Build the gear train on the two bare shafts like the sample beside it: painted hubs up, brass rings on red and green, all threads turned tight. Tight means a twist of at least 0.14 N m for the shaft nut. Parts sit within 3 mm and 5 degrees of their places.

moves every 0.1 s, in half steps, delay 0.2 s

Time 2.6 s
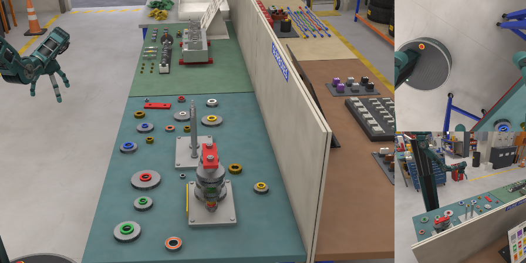C530 R344678657500600500600500504148t500416653i573542653m427542653e341629595

hold
E498490
E493466
E487440
E484427
E486437
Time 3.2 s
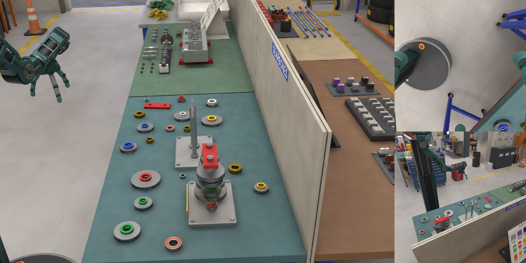C530 R344678657500600500600500504148t500416653i573542653m427542653e341629595

hold
hold
hold
hold
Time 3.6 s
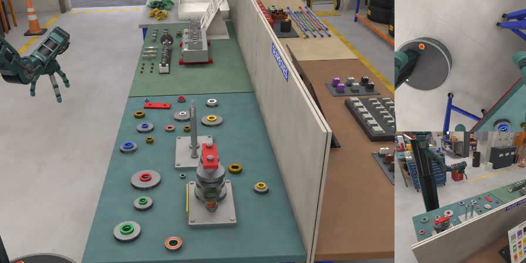C530 R344678657500600500600500504148t500416653i573542653m427542653e341629595

hold
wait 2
R513496506500514500500t500505500i496498500m504498500
R528492515500528500500t500510500i491495500m509495500
R544488526500542500500t500511500i490494500m510494500
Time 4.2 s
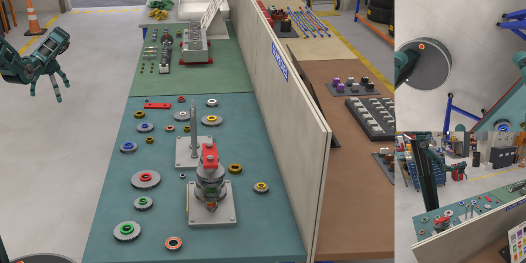C530 R345678657500600500600500500148t500417653i572541653m428541653e342629595

R555486532498552498500t500509500i491495500m509495500
R561484533498558498500t500506500i491495500m509495500
R563482534500560500500t500505500i491495500m509495500
R563484534500560500500t500505500i491495500m509495500
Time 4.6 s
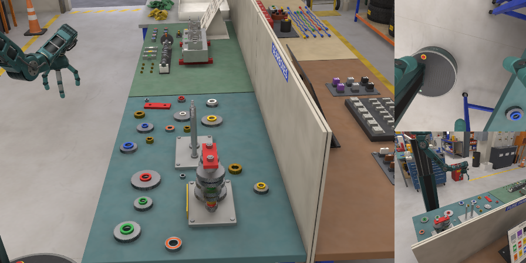C530 R356675664501600499593499463121t500430653i559534653m441534653e347626597

R561484533500560498500t500507500i491495500m509495500
R561482533500560498500t500508500i491495500m509495500
R561482531500560498500t500508500i490494500m510494500
R563482532500560498500t500508500i490494500m510494500
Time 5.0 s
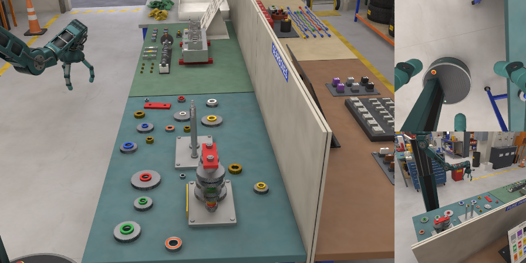C530 R370671671500600498567498426099t500438653i548528653m452528653e352621600

R563482532502560498500t500508500i490494500m510494500
R563482532502560498500t500508500i490494500m510494500
R562482529502560498500t500509500i489494500m511494500
R558482529502558498500t500512500i495497500m505497500
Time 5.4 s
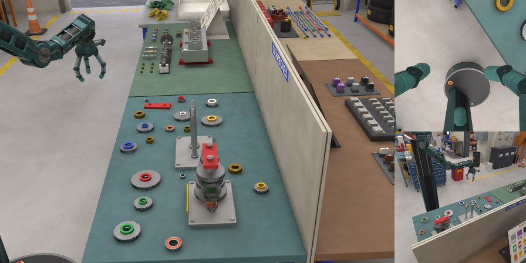C530 R384667678499600498526498404073t500449653i536521653m464521653e357615604

R554484526502554498500t500512500i495497500m505497500
R543486518502542498500t500513500
R528490511502528498500t500505499i491495498m509495498
R513496504500514498500t500516494i478487490m522487490
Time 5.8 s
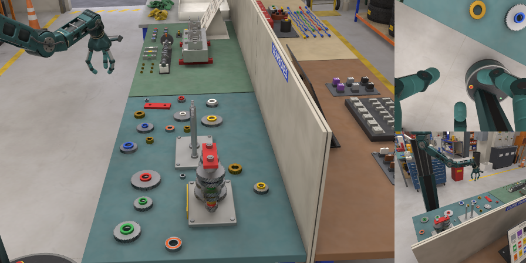C530 R395664684499600500487500401052t500463653i529517653m471517653e361608609

R504498501t500505499i496498499m504498499
Rt500499501i507504502m493504502
hold
Ri507504502m493504502 B500500501
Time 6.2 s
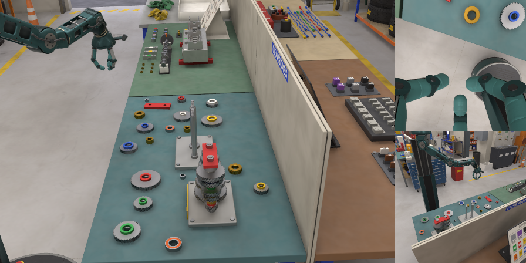C530 R397663684500600500481500402039t500470652i523513651m477513651e361607609

R500500500 B500500509
B500500525
R498500502 B500500542
R495500503 B500500556
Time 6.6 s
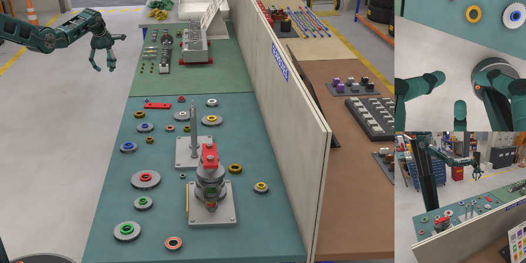C530 R393663687500600500484500401046t500468652i527516652m473516652e359607611

B500500563
B500500566
B500500563
B500500555
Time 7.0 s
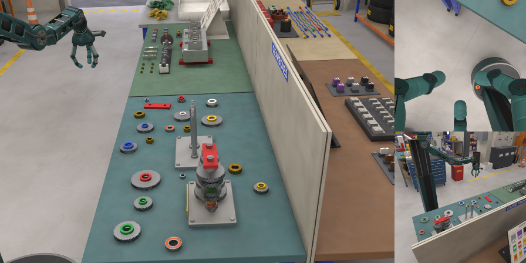C530 R365663701500600500503500400046t500468652i527516652m473516652e346607620

B500500542
B500500527
R503500499 B501500510
R505500499 B506500498
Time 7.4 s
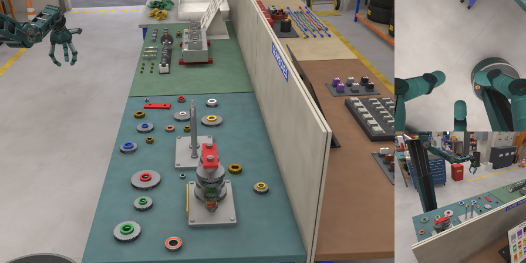C530 R344663707500600500516500401046t500468652i527516652m473516652e336607625

B515500492
B526500490
B535500487
B544499484
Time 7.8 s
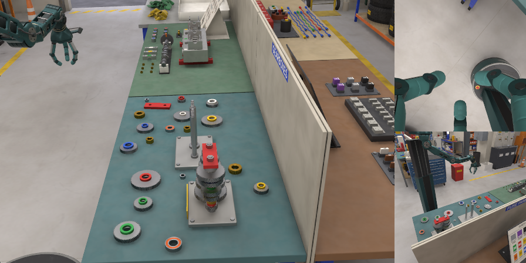C530 R351663708501600500515500401046t500468652i527516652m473516652e343607627

B551499481
B558499480
B562499479
B565499477
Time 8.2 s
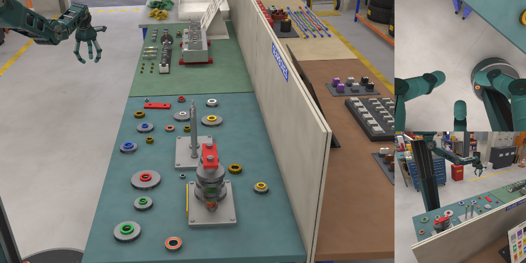C530 R381663714500600500509500400046t500468652i527516652m473516652e368607632

B566498476
B567498475
B566498478
B562499480
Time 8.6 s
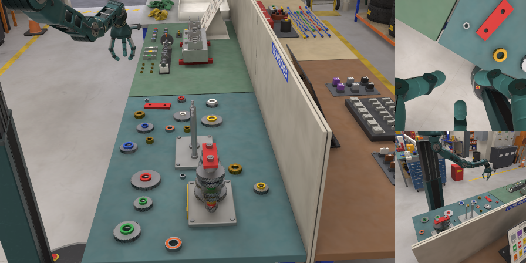C530 R421663718500600500502500400046t500468652i527516652m473516652e402607638

B557499481
B551499482
B544499484
B536499488
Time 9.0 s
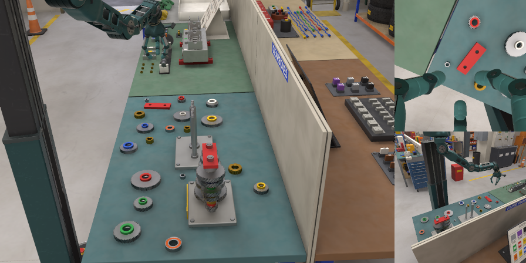C530 R456663720500600500496500400046t500468652i527516652m473516652e431607640

B526499491
B516500495
hold
hold
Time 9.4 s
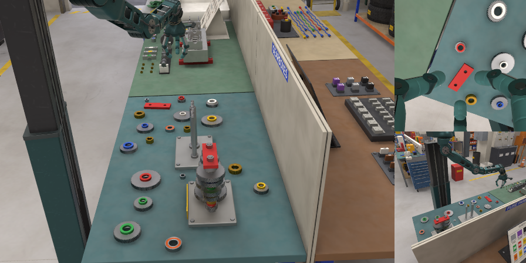C530 R473663720500600500493500400046t500468652i527516652m473516652e445607641

hold
hold
hold
hold
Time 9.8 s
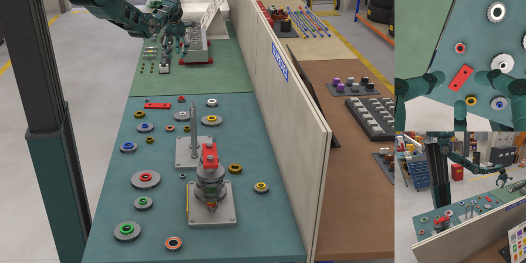C530 R471663720500600500493500400046t500468652i527516652m473516652e445607641

R502504501
R498510499e500510500
R496520499e500524500
R498532499e500536500
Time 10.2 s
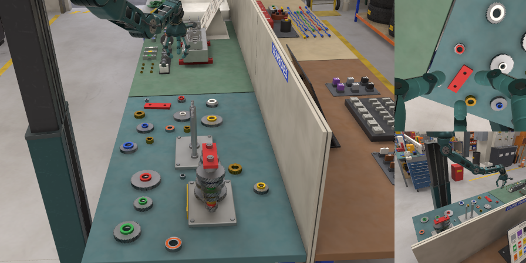C530 R472664720500600500493500400046t500468652i527516652m473516652e445608641

R502542501e500540500
R502552501e500540500
R500548500e500538500
R498540499e500538500
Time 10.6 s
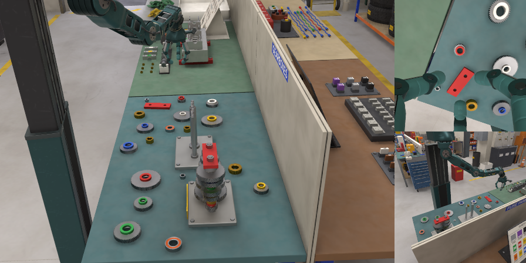C530 R472673720500600500493500400046t500468652i527516652m473516652e445616641

R498534501e500538500
R500538500e500540500
R500540500e500540500
R502538501e500540500
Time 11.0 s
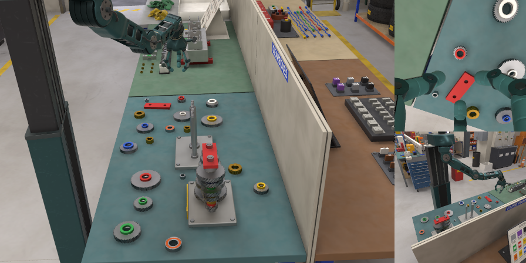C530 R472682720500600500493500400046t500468652i527516652m473516652e445624641

R500542500e500542500
R500540500e500542500
R501542498e500542500
R500538500e500542500
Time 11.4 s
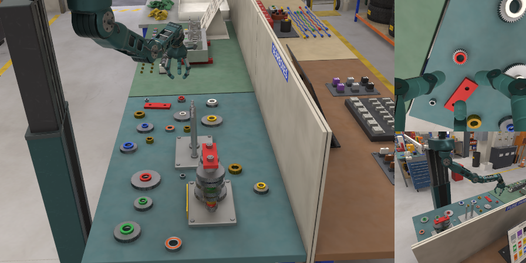C530 R472692720500600500493500400046t500468652i527516652m473516652e445633641

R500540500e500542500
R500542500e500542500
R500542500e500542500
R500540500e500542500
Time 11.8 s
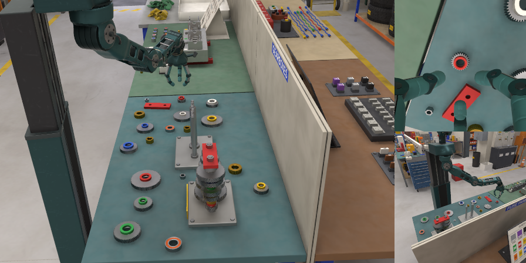C530 R472701720500600500493500400046t500468652i527516652m473516652e445643641

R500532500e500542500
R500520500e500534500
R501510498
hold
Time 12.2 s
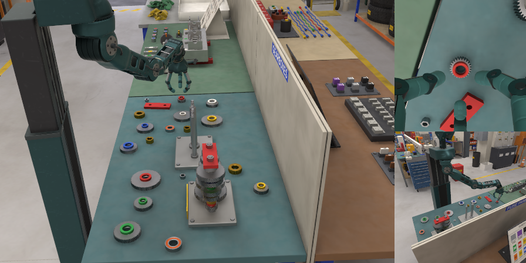C530 R472708720500600500493500400046t500468652i527516652m473516652e445651641

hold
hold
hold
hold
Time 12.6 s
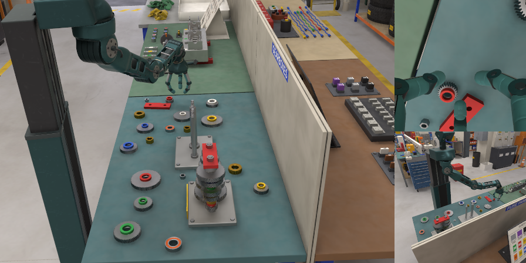C530 R472708720500600500493500400046t500468652i527516652m473516652e445652641

R496500501
R479500502500496500500
R460500502500494500500
R443500502500492500500
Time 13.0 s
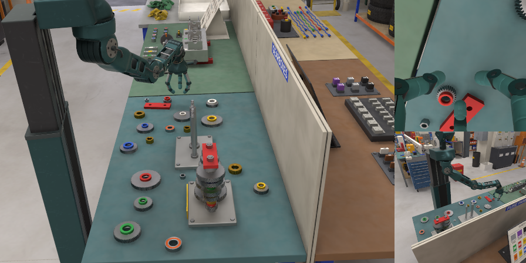C530 R470708720500600500494500400046t500468652i527516652m473516652e444652641

R439500502500490500500
R451508502500492500500
R473514500
R490510499
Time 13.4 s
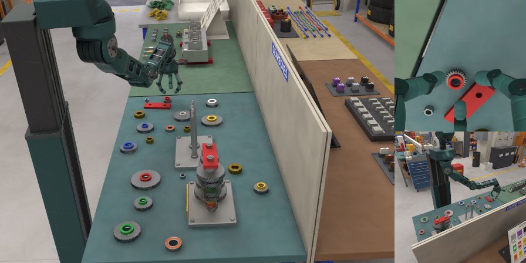C530 R458708720501600500500500400046t500468652i527516652m473516652e438656640

hold
R500500500
hold
R500502500
R498514501
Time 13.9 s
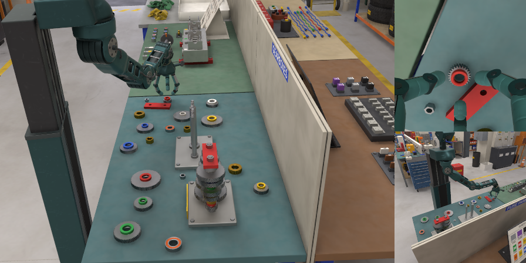C530 R457710720500600500500500400046t500468652i527516652m473516652e437657640

R496528501
R496538499499498502500
R498542499
R500536500
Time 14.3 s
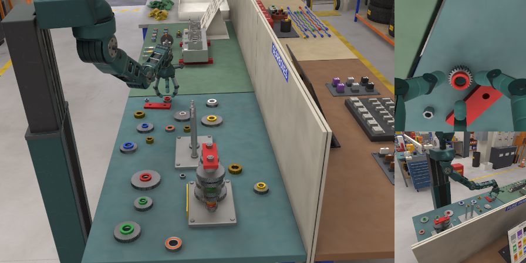C530 R456715720500600499501499400046t500468652i527516652m473516652e437657640

R500526500
R500512500
hold
Rt500502500i498499500m502499500
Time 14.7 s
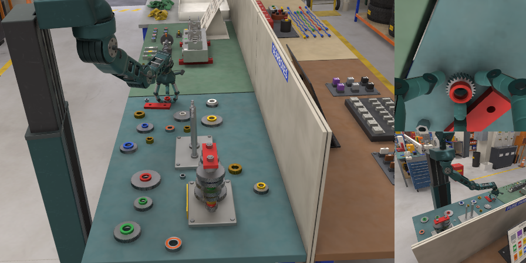C530 R456721720500600500501500400046t500468652i527516652m473516652e437657640

Rt500508500i493496500m507496500
Rt500511500i490494500m510494500
Rt500511500i490494500m510494500
Rt500501499i498499498m503498498
Rt500503497i493496496m507496496
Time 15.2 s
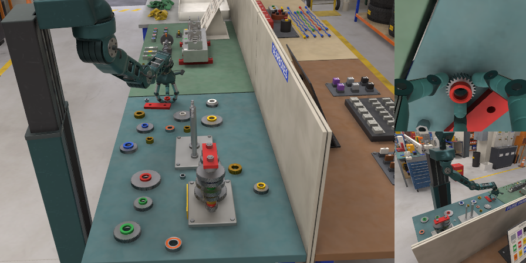C530 R456721720500600500501500400033t500476653i522513653m478513653e437657640

Rt500506496i490494494m510494494
hold
R500502500i491495496
Rm509495496
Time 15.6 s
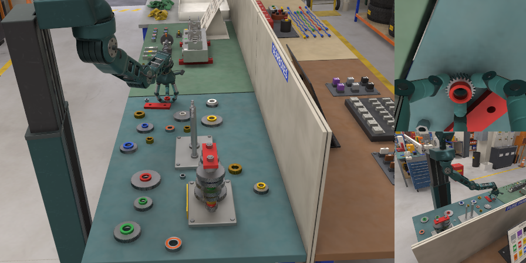C530 R456721720499600500501500400032t500476652i521512652m479512652e437657640

hold
R500498500
R501484496
R505468491502502499500
R509470478502504499500
R513480458500506500500
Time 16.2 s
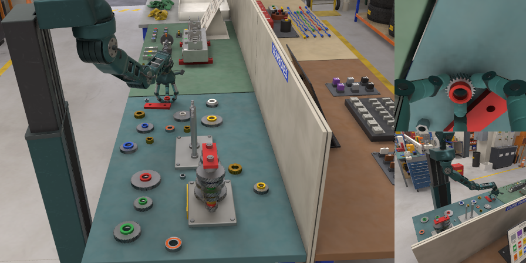C530 R456719720500600500501500400032t500476652i521512652m479512652e437659638

R517486438498510501500
R519490424499512502500
R522490413500514500500
R525488405498514499500
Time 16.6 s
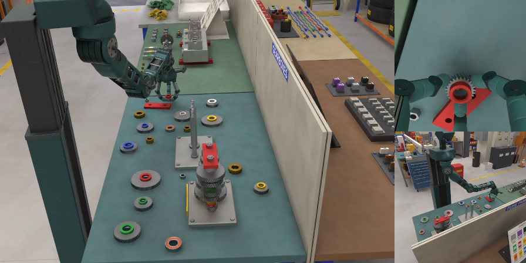C530 R460714707499600501494501400032t500476652i521512652m479512652e437669628

R526486399498516499500
R528486395498518499500
R528490394498518499500
R528492394498520501500
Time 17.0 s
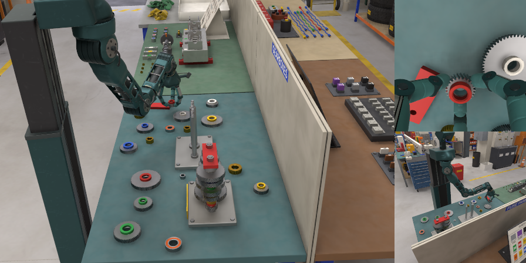C530 R465712688500600501483501401032t500476652i521512652m479512652e436679613

R527494397499520502500
R526496408500518500500
R520496427498514499500
R513496450498510499500
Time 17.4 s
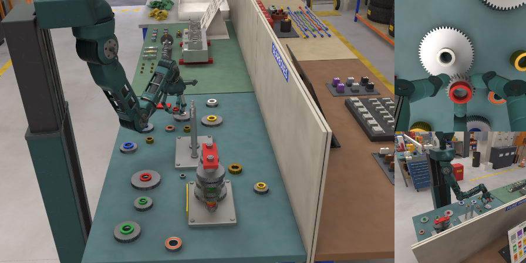C530 R471710665499600501469501405032t500476652i521512652m479512652e433685598

R508498475
hold
hold
R499500502498500499500
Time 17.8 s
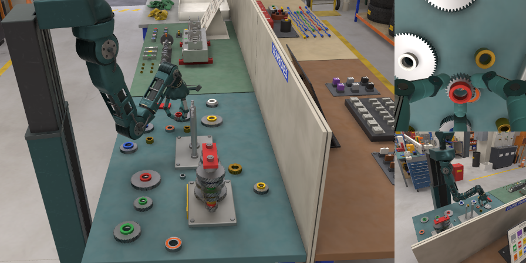C530 R473710656500600501463501407032t500476652i521512652m479512652e432686594

hold
hold
hold
R500494500
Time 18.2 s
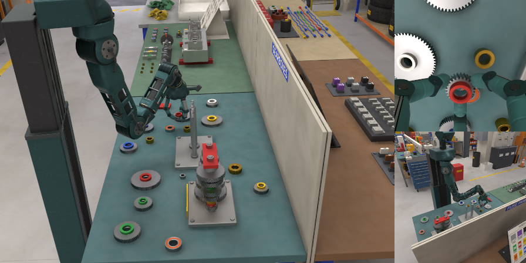C530 R473710656500600500463500407032t500476652i521512652m479512652e432686595

R500482500e502484501
R502470501e500468500
R502460501e501460498
R501454498e502458501
R498448499e503456503
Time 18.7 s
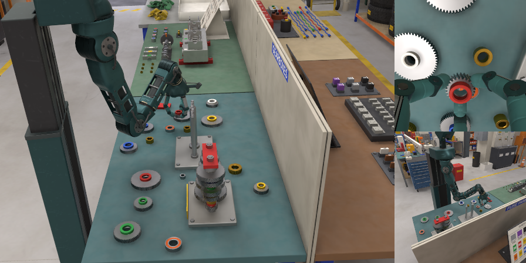C530 R473704656500600500463500407032t500476652i521512652m479512652e432680595

R500452500e501458502
R500458500e500460500
R500460500e500460500
R500458500e500460500
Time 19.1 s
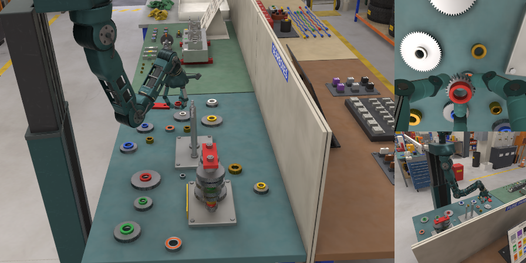C530 R473695656500600500463500407032t500476652i521512652m479512652e433671595

R500458500e500460500
R500460500e500460500
R500460500e500460500
R500460500e500460500
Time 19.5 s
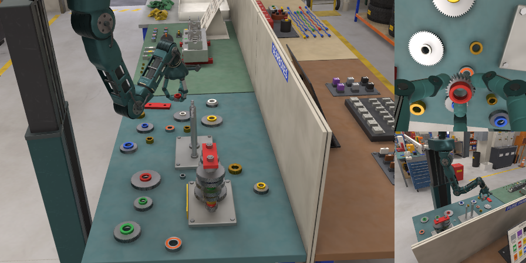C530 R473686656500600500463500407032t500476652i521512652m479512652e433662596

R500460500e501460498
R500458500e500460500
R499460498e500460500
R500460500e500460500
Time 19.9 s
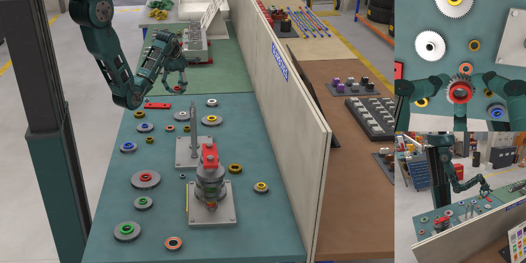C530 R473677656500600500463500407032t500476652i521512652m479512652e433653596

R500460500e501460498
R500464500e499460498
R500472500e495462494
R500484500e497476495
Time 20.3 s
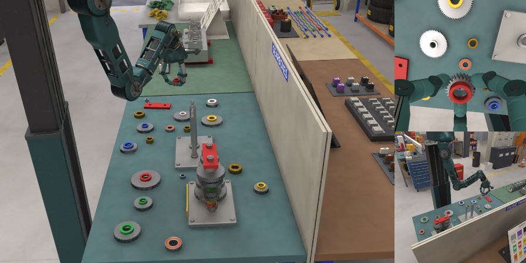C530 R473668656500600500463500407032t500476652i521512652m479512652e433644595

hold
Ri492494497m509494496
Ri492494497m509494496
R500496500i492494496m509494496
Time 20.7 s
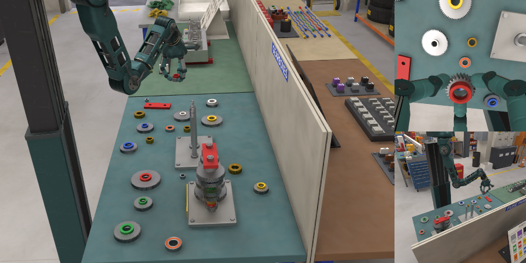C530 R473665656500600500463500407032t500476652i521512652m479512652e432641595

Ri492494496m509494496
R503498490i492494496m509494496
R509496471500504500500i492494496m509494496
R516494448500508500500i492494496m509494496
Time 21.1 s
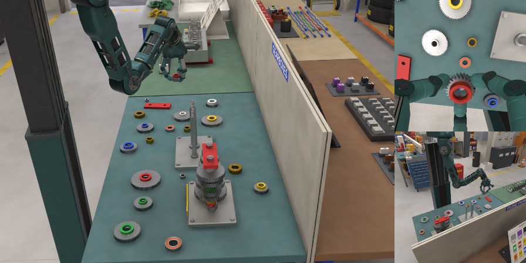C530 R473665656500600500463500407032t500476652i521512652m479512652e432641594

R525490426500510500500i492494496m509494496
R530490409500514500500i492494496m509494496
R531490399500516500500i492494496m509494496
R529490396500516500500i492494496m509494496
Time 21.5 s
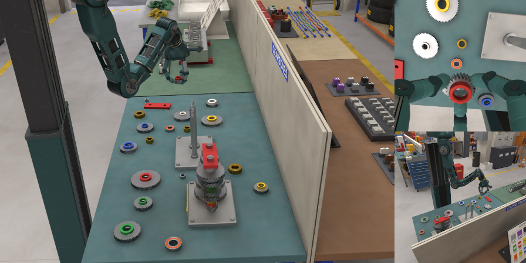C530 R478664643500600500457500410032t500476652i521512652m479512652e430643587

R529492396500518500500i492494496m509494496
R527492397498518499500i492493496m509494496
R525494397498518499500i492493497m509494496
R523494398498518499500i492493497m509494496
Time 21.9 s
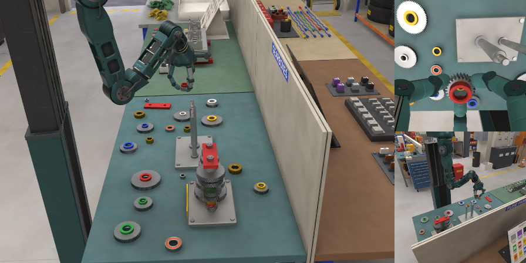C530 R484662620500600501445501416032t500476652i521512652m479512652e427644580

R521494404498518499500i492493496m509494496
R517498415498516501500i492493496m509494496
R512506439498512501500i492493496m509494496
R507508464498508499500i492493496m509494496
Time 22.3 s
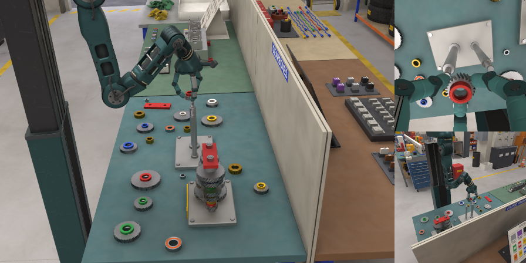C530 R489661599500600501434501424032t500476652i521512652m479512652e426644577

R502504486i492493496m509494496
Ri492493496m509494496
Ri492493496m509494496
Ri492493496m509494496
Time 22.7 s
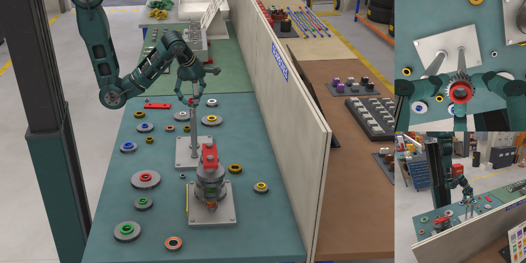C530 R490662592500600500431500428032t500476652i521512652m479512652e425644576

R500506500i492493496m509494496
R501522498i492493496m509494496
R501534498i492493496m509494496
R501540498i492493496m509494496
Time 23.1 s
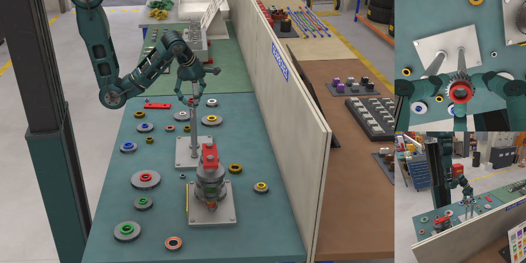C530 R490663592500600500431500428032t500476652i521512652m479512652e424645576

R501542498i492493496m508494496
R499542498i492493496m508494496
R499540498502500501500i492493496m508494496
R501536498506500502500i492493496m509494496
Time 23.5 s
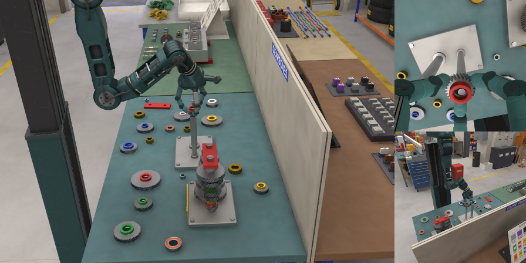C530 R490673591500600500431500428032t500476652i521512652m479512652e419645576

R502532499513500504500i492493496m509494496
R503524497521500506500i492493496m509494496
R504518495527500506500i492493496m509494496
R504518495531500507500i493493497m509493496
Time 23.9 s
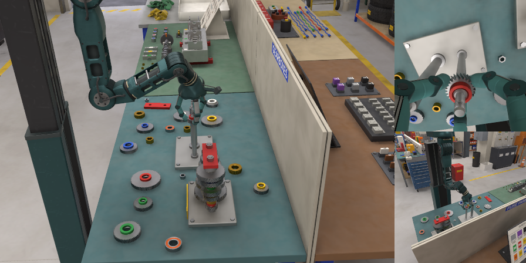C530 R490680591497600507431503428032t500476651i521512651m479512652e417645576

R503520497533500510500i494494498m510493496
R503520497533500510500i494494498m510493496
R502520499531500509500i494494498m510493495
R502522499531500509500i494494498m511492495
